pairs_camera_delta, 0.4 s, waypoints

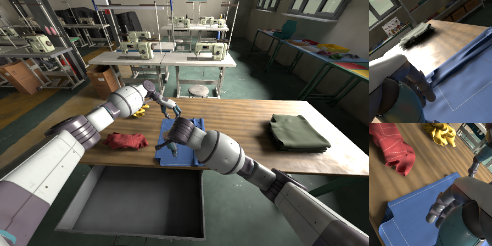R -68 146 677, 7 77 63, -44 -55 71, 45, tips 21 26 153, 30 91 155, 6 91 155. L -84 -42 873, 20 71 67, -97 4 25, 35, tips 21 -30 153, 30 -86 154, 6 -86 154. Base. Head 0 45. Camera 1471, 0 -71 -71

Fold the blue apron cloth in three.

R: position x=-24 y=+11 z=-7 rotation rx=+3.1 ry=+19.6 rz=+20.8 grip=+1 thumb thumb_x=+0 thumb_y=+0 thumb_z=+0 index index_x=+0 index_y=+0 index_z=+0 middle middle_x=+0 middle_y=+0 middle_z=+0 | L: position x=-21 y=-8 z=+13 rotation rx=+0.9 ry=-0.5 rz=+6.8 grip=+1 thumb thumb_x=+0 thumb_y=+0 thumb_z=+0 index index_x=+0 index_y=-1 index_z=+0 middle middle_x=+0 middle_y=-1 middle_z=+0 | base forward=+0 left=+0 turn_left=+0.0
